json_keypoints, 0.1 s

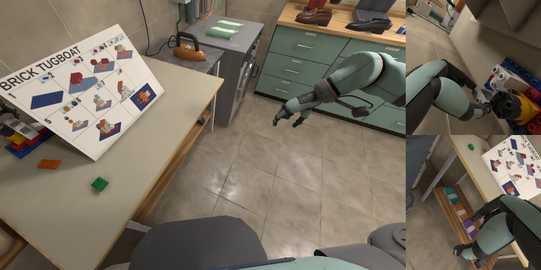R 399 -300 1024, -1 0 -100, 18 98 0, 32, tips 12 9 104, 13 69 105, 5 37 62. L 538 609 986, 10 12 -99, -83 56 -2, 16, tips 13 -18 105, 13 -57 106, 5 -38 53. Base. Camera 118 -8 1393, 58 -7 -81, -11 -99 1
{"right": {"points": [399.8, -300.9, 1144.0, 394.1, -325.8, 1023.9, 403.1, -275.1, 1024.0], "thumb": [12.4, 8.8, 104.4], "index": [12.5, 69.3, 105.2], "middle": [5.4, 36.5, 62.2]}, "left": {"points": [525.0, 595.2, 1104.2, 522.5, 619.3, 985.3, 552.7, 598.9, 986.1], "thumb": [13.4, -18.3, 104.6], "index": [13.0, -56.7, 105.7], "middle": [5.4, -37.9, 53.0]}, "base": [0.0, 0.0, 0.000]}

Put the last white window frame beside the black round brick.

{"right": {"points": [400.0, -301.1, 1143.8, 394.3, -325.8, 1023.8, 403.3, -275.4, 1023.9], "thumb": [12.5, 8.2, 104.4], "index": [12.6, 68.7, 105.2], "middle": [5.4, 36.6, 61.7]}, "left": {"points": [525.3, 594.9, 1101.3, 529.0, 614.8, 982.5, 546.7, 602.9, 983.0], "thumb": [14.3, -35.5, 100.5], "index": [15.3, -39.4, 100.5], "middle": [5.4, -38.0, 52.9]}, "base": [0.0, 0.1, 0.000]}
